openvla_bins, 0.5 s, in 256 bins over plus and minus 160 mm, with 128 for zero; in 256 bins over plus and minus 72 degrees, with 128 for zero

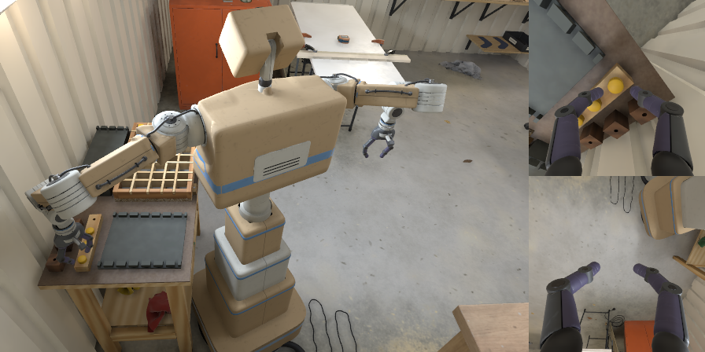R 464 -89 1506, -8 71 70, -99 0 -12, 49, tips 0 -33 146, 0 33 147. L -619 265 1196, -8 71 70, -58 54 -61, 39, tips 0 28 146, 0 -28 147. Base. Camera 1137, 8 -71 -69

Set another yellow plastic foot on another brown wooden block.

128 128 128 128 128 128 100 128 128 128 128 128 128 127 138 141 128 128 128 43 128 120 128 128 136 128 128 128 128
